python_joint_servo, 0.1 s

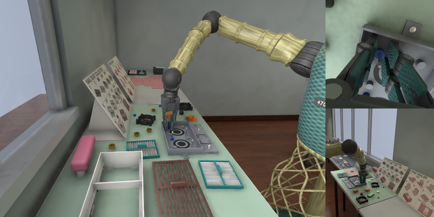R joints 120 48 39 114 -82 -57 -35, 664 -284 26, 1 0 -100, -100 0 -1, 18. Torso joints 570. Base. Camera 797 507 426, -12 -92 -36, -99 11 4
arm.servo_j([2.093, 0.846, 0.677, 1.997, -1.434, -0.997, -0.616])
arm.gripper.move(0.018)
torso.move(0.570)
base.move(0.000, 0.000, 0.000)

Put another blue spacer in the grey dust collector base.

arm.servo_j([2.095, 0.845, 0.678, 1.998, -1.432, -0.998, -0.615])
arm.gripper.move(0.025)
